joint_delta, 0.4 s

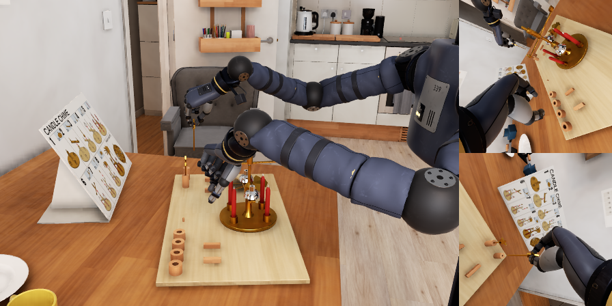R joints 62 33 -46 85 27 -78 6, 705 -267 213, 22 -43 -88, 94 33 7, 0, tips 15 39 124, 16 54 125, 7 45 62, -10 43 56, -22 41 50. L joints 69 46 -64 90 91 -55 -57, 626 160 185, 43 -3 -90, -9 99 -7, 19, tips 15 -23 125, 15 -70 126, 7 -43 74, -10 -40 66, -21 -39 60. Torso joints 642. Base. Camera 582 1019 592, 1 -94 -35, -100 -1 1

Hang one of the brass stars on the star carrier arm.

R509552520635644483403500t501508497i501492497m500500500r500500500l500500500 L500500500500500500500499t500500500i500500500m500500500r500500500l500500500 B500500500
